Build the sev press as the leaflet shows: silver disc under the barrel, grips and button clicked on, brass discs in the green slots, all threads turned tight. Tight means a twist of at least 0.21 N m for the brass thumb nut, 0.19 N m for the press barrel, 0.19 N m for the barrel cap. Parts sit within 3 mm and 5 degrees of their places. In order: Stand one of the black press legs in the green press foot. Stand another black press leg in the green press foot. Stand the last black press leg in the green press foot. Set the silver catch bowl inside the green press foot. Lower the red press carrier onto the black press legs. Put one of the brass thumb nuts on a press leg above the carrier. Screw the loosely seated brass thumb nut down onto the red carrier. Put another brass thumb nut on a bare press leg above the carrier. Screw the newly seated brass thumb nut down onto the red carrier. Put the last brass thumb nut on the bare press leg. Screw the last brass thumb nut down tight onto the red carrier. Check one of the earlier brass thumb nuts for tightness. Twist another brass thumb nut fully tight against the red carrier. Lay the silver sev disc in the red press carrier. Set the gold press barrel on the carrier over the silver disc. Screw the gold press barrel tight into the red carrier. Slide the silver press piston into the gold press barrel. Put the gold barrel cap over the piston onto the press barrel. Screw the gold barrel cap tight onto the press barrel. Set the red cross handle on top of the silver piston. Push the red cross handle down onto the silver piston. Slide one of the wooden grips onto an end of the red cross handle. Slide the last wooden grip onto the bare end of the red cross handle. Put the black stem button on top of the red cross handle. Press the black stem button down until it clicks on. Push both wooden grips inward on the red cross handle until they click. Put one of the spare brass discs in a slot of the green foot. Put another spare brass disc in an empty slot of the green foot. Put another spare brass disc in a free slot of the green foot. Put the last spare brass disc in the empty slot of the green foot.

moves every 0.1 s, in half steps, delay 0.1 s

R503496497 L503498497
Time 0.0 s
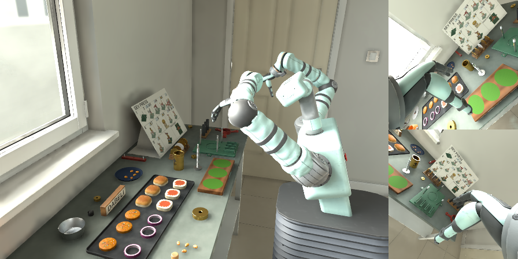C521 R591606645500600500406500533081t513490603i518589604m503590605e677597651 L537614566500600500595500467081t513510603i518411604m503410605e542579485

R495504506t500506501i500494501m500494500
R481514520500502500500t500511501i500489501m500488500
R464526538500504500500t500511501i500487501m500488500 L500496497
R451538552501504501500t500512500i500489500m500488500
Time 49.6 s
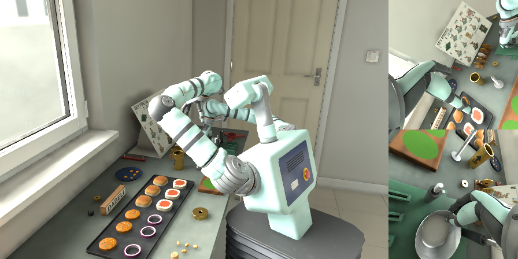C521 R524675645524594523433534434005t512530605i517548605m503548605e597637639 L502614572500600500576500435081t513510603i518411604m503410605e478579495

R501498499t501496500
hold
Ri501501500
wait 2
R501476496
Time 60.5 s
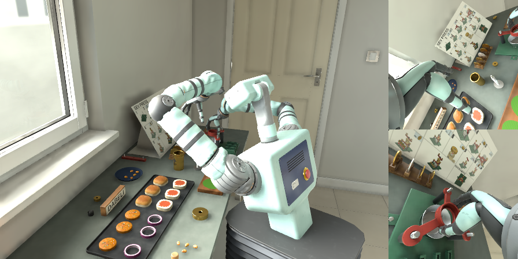C521 R530660652500600500430500572052t513505604i517570605m503570606e621625638 L502614572500600500576500435081t513510603i518411604m503410605e478579495

hold
Rt500520499i500487499m501494499
Rt500507500i500495500m500498500
Rt500499500i500501500m500501500
Rt500499500
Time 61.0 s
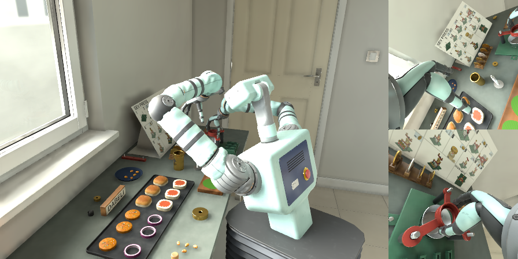C521 R530661652500600500430500572057t512502604i518572605m503572606e621625638 L502614572500600500576500435081t513510603i518411604m503410605e478579495

Rt500499500i500502500m500502500
Rt500499500i500502500m500503500
Rt500496500i500506500m500507500
R500496497501500499500t500495500i500507500m500507500
Rt500497500i500505500
hold
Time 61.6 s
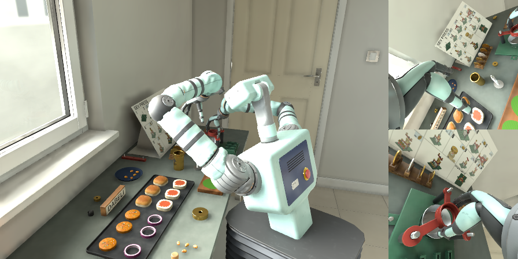C521 R530661652500600500430500572066t512499604i518577606m503577606e621625638 L502614572500600500576500435081t513510603i518411604m503410605e478579495

Rt500501500
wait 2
R501476496
R501456496t500503500i500498500m500498500
R495452490500498500500t500508500i500492500m500492500
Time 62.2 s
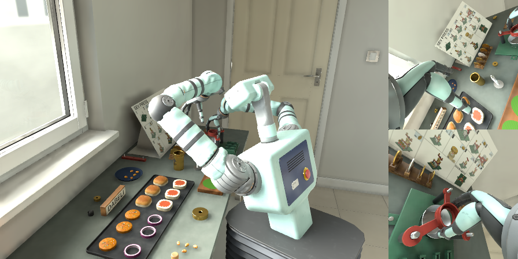C521 R530658652500600500430500572068t512499604i518579606m503579606e621623638 L502614572500600500576500435081t513510603i518411604m503410605e478579495

R487460482500492500500t500499500i500501500m500501500
R474484467500484500500t500497500i500503500
R462510450500478500500
R450532436500472500500
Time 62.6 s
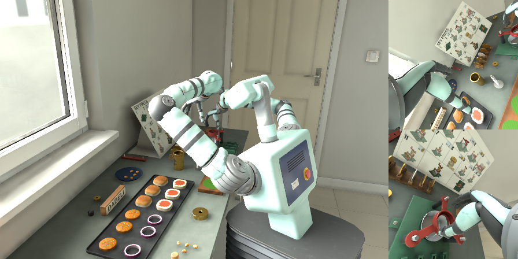C521 R526653647500600500425500566066t512500605i518579606m503579606e615623639 L502614572500600500576500435081t513510603i518411604m503410605e478579495

R446546427500466500500
R444550425499466501500
R444550425499466501500
R447546431500468500500e443538499
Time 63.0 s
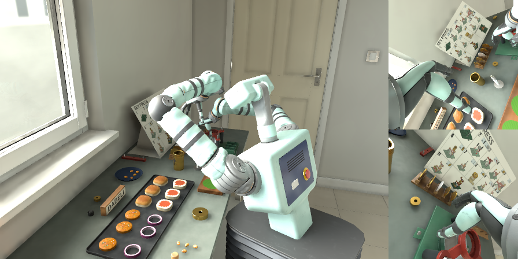C521 R515662634500600500412500548068t512499605i518579606m503580606e607630640 L502614572500600500576500435081t513510603i518411604m503410605e478579495

R453538439500472500500t500502500i500498500m500498500
R468528456499480501500t500508500i500493500m500492500
R481514471499488501500t500511500i500489500m500489500
R492506485t500511500i500489500m500488500
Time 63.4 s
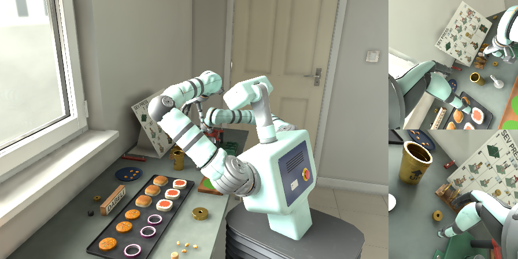C521 R504671622501600500404501529063t512501605i518577606m503577606e597637639 L502614572500600500576500435081t513510603i518411604m503410605e478579495

Rt500502500i500499500m500499500
Rt501510499i500494499m500497499
Rt500503500i500497500m500497500
Rt500501500i500499500m500499500
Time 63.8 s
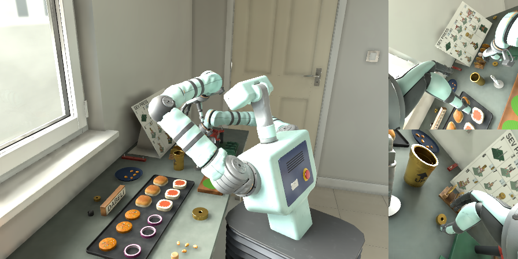C521 R503672620500600499404501527042t513513604i518567605m503568605e595638639 L502614572500600500576500435081t513510603i518411604m503410605e478579495

Rt500509499i500493499m500495499
R503496500t500499500i500499500m500498500
Rt500499500m500499500
hold
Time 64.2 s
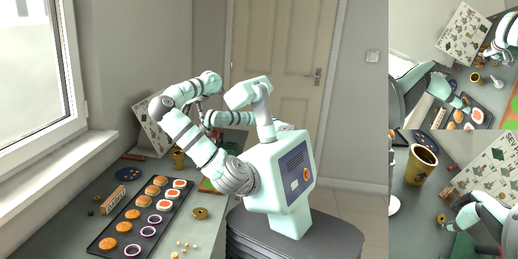C521 R504672620500600499404501527035t513516604i518563605m503564605e596638639 L502614572500600500576500435081t513510603i518411604m503410605e478579495

hold
hold
R500508497501498501500
R500522497
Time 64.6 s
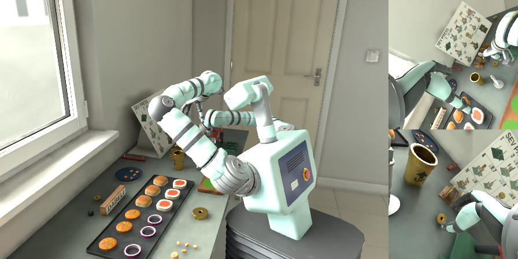C521 R503672620500600500404500527038t512514604i518565605m503565605e596638639 L502614572500600500576500435081t513510603i518411604m503410605e478579495

R501534496
R501538496
R500528497
R501518499
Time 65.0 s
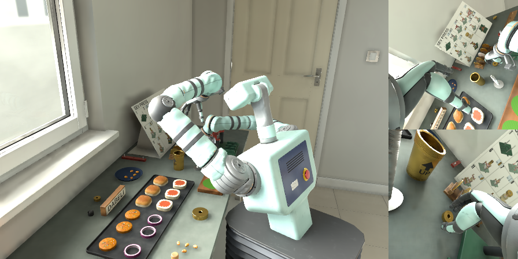C521 R503681620500600500403500526038t512514604i518565605m503565605e596643639 L502614572500600500576500435081t513510603i518411604m503410605e478579495

hold
hold
Rt500503500i500497500m500497500
Rt500505500i500495500m500495500
Ri500495500m500495500
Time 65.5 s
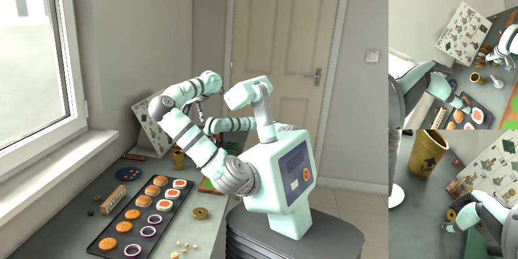C521 R503682620500600500403500526036t513515604i518564605m503564605e596644639 L502614572500600500576500435081t513510603i518411604m503410605e478579495

Rt500504500i500494500m500495500
Rt500504500i500494500m500495500
Rt500504500i500494500m500495500
Rt500504500i500494500m500495500
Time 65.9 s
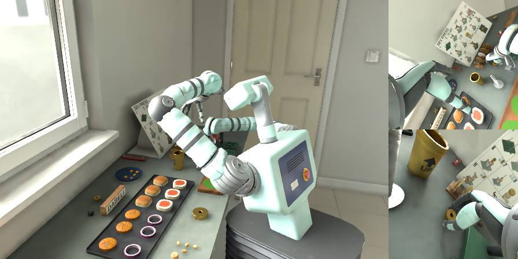C521 R503682620500600500403500526026t513519604i518558606m503558605e596644639 L502614572500600500576500435081t513510603i518411604m503410605e478579495

Rt500499500i500499500m500495500
Rt500504499i500496499m500499499
Rt501509498i500494498m500499499
Rt501514496i500491497m500498498
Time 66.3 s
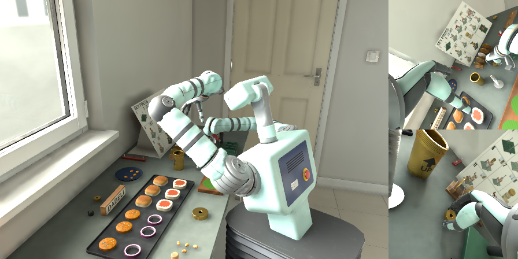C521 R503682620500600500403500526023t513520605i518556606m503555605e596644639 L502614572500600500576500435081t513510603i518411604m503410605e478579495

Rt501514497
Rm500496499
Ri499491497
hold
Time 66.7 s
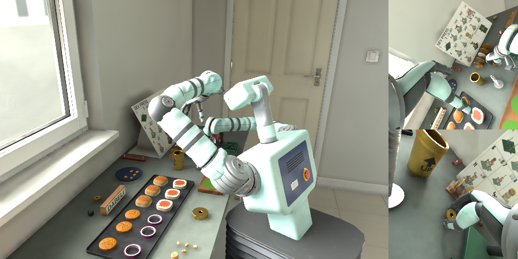C521 R503682620500600500403500526021t512522604i518555605m503555605e597644639 L502614572500600500576500435081t513510603i518411604m503410605e478579495

hold
R500478497
R503456500501498501500
R519442507501492501500
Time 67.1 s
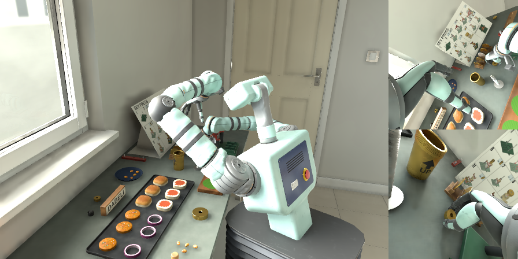C521 R504678620499600500403499526021t512521604i518555605m503554605e597641639 L502614572500600500576500435081t513510603i518411604m503410605e478579495

R539434514501482499500
R559432525500472500500
R572432532500466500500
R577434535499464499500
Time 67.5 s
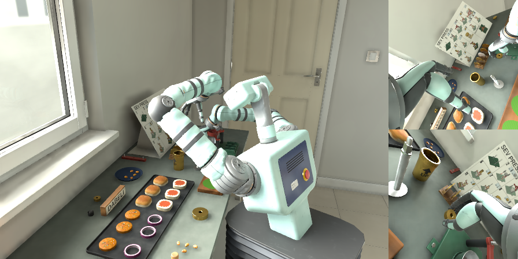C521 R515664625499600501400499507021t512521604i518555605m503554605e610633640 L502614572500600500576500435081t513510603i518411604m503410605e478579495

R576436536499464499500
R572444535500466500500
R564454528500468500500
R547470520500476500500
